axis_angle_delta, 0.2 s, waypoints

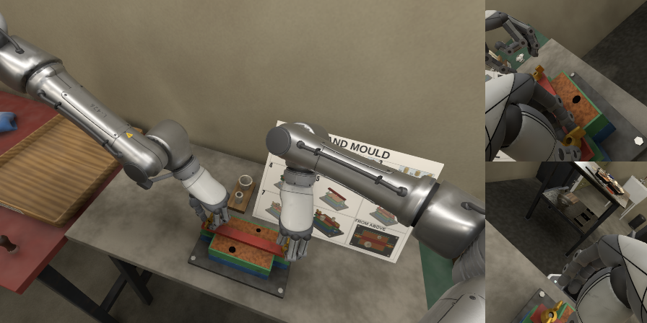R 508 -275 152, 0 0 -100, -98 -19 0, 46, tips 13 20 134, 26 82 135, 7 82 135, -11 44 71. L 508 -68 114, 0 -1 -100, 14 99 -1, 12, tips 16 -37 134, 26 -64 135, 7 -64 135, -11 -46 61. Base. Camera 198 -219 707, 66 17 -73, 32 -94 7

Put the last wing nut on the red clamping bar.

right position: 0.0 -0.1 0.0; thumb: 0.0 0.0 0.0; index: -0.1 0.0 0.0; middle: 0.0 0.0 0.0; ring: 0.0 0.0 0.0
left position: 0.0 0.0 -0.4; rotation: -0.35 -0.87 0.34 0.1; gripper: 0.0; thumb: -0.2 -0.8 -0.2; index: -0.1 0.4 -0.1; middle: 0.0 0.3 -0.1; ring: 0.0 0.0 0.0
base: 0.0 -0.1 0.0
